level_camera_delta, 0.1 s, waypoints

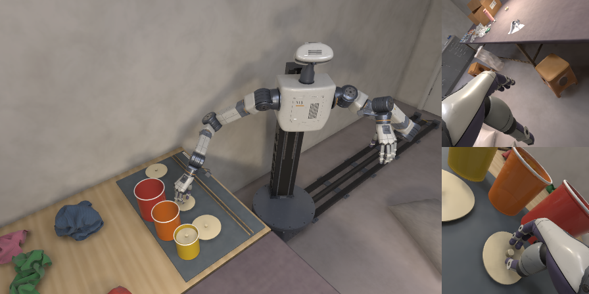R -215 1211 1094, -7 99 -8, -67 -10 -74, 25, tips 15 27 125, 24 67 125, 6 66 126, -10 40 66, -21 39 60. L 698 911 1090, 0 100 0, -4 0 100, 96, tips 15 12 123, 21 -106 124, 4 -106 125, -13 -107 122, -28 -104 102. Base. Camera 1253, -1 62 78, 100 2 0

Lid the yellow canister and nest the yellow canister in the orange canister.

R501506499500500500490t500506500i500495500m500495500r500500500l500500500 L500500500 B500500500
